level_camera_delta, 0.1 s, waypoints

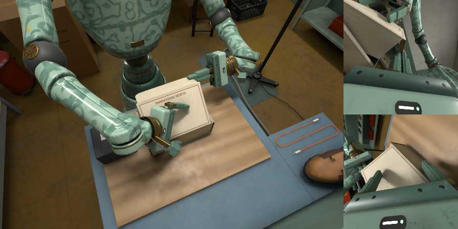R 16 506 244, 60 68 42, -20 64 -74, 108. L 54 470 394, -92 0 -39, -21 -85 48, 2. Base. Camera 635, -2 87 49, 100 2 0

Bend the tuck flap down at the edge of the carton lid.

R500500500500500499500 L498477505549501521499 B500500500
